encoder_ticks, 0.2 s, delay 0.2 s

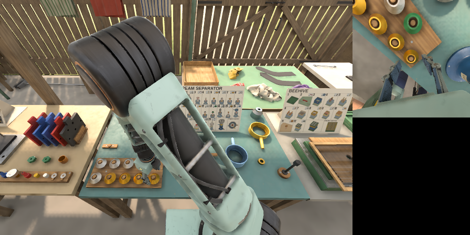R joints -57 36 -14 131 29 16 -42, 282 249 69, 0 0 -100, 87 -49 0, 70. Torso joints 421. Base. Camera 0 135 766, 69 0 -73, 0 -100 0
1397,2455,1893,3535,2373,2233,1566,70,421,0,0,2048

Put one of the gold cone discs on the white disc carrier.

1401,2455,1898,3535,2375,2230,1564,70,421,0,0,2048
